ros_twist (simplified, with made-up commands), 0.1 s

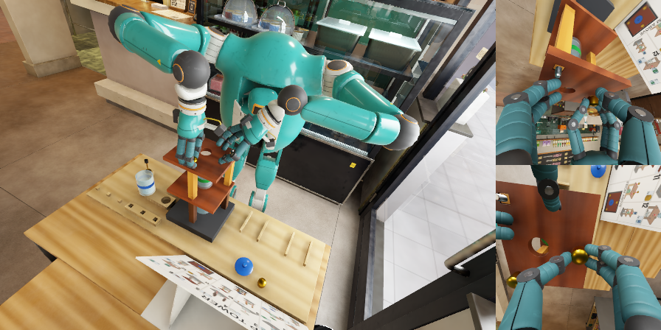R 493 -104 333, 0 0 -100, 100 0 0, 17, tips 0 -17 145, 12 17 146, -12 16 146. L 433 -39 334, 20 -62 -76, 95 31 0, 51, tips 0 34 145, 12 -34 146, -12 -33 147. Base. Camera 923 95 751, -74 -9 -67, -25 96 15

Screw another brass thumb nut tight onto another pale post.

right_twist: {linear: {x: 0.000, y: 0.003, z: -0.004}, angular: {x: 0.00, y: 0.01, z: -2.04}}
right_gripper: {position: 0.002}
right_thumb: {thumb_x: 0.000, thumb_y: 0.000, thumb_z: 0.000}
right_index: {index_x: 0.000, index_y: 0.000, index_z: 0.000}
right_middle: {middle_x: 0.000, middle_y: 0.000, middle_z: 0.000}
left_twist: {linear: {x: 0.000, y: 0.000, z: 0.000}, angular: {x: 0.00, y: 0.00, z: 0.00}}
left_gripper: {position: 0.051}
left_thumb: {thumb_x: 0.000, thumb_y: 0.000, thumb_z: 0.000}
left_index: {index_x: 0.000, index_y: 0.000, index_z: 0.000}
left_middle: {middle_x: 0.000, middle_y: 0.000, middle_z: 0.000}
cmd_vel: {linear: {x: 0.000, y: 0.000}, angular: {z: 0.00}}
